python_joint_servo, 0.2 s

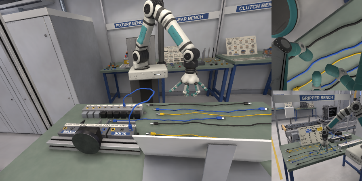R joints -43 22 117 0 40 46, 403 320 84, 0 1 -100, 100 -6 0, 33, tips 0 -25 132, 113 -37 129, 14 20 132, -14 20 132, -113 -37 129. Torso joints 659. Base. Camera 1152 87 473, -90 -14 -41, -10 99 -11
arm.servo_j([-0.746, 0.391, 2.039, 0.008, 0.699, 0.795])
arm.gripper.move(0.033)
arm.move_thumb(0.000, -0.025, 0.132)
arm.move_index(0.113, -0.037, 0.129)
arm.move_middle(0.014, 0.020, 0.132)
arm.move_ring(-0.014, 0.020, 0.132)
arm.move_little(-0.113, -0.037, 0.129)
torso.move(0.659)
base.move(0.000, 0.000, 0.000)

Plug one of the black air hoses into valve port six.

arm.servo_j([-0.641, 0.311, 2.177, 0.000, 0.647, 0.698])
arm.move_index(0.112, -0.036, 0.130)
arm.move_ring(-0.014, 0.019, 0.133)
base.move(0.000, 0.000, 0.001)
